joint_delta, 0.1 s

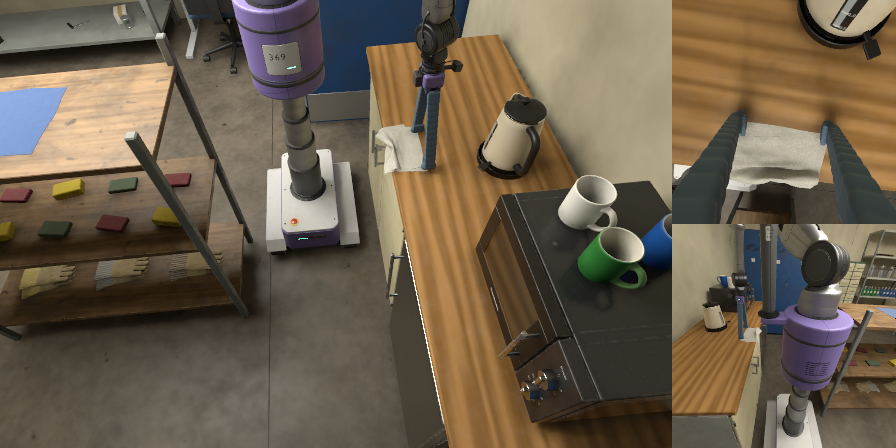R joints -48 55 117 15 6 -57, 430 458 919, 0 4 -100, 100 1 0, 153. Torso joints 440. Camera 1406 129 1933, -56 0 -83, 8 100 -5

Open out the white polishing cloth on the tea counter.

R521500532626471352499
